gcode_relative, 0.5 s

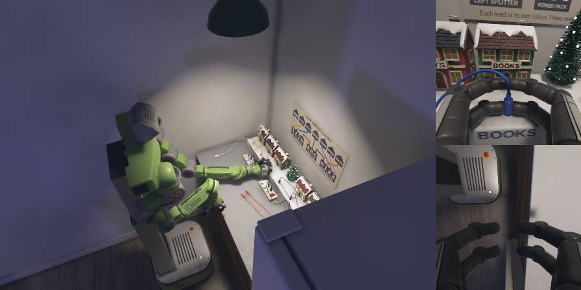R 291 -158 49, 0 0 -100, 100 0 0, 20, tips 19 -18 131, 18 18 131, -18 19 131, -18 -19 131. L 759 2 85, 99 -9 -7, -9 -100 2, 0, tips 18 5 129, 18 -4 130, -18 -11 128, -18 11 128. Base. Camera 77 -1041 1532, 21 67 -71, 93 -36 -7

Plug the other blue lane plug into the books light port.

T1 G91 G1 X0.6 Y0.0 Z-0.2
T2 G91 G1 X0.3 Y-0.2 Z11.3 A-0.1 B0.7 C0.0 S0.0
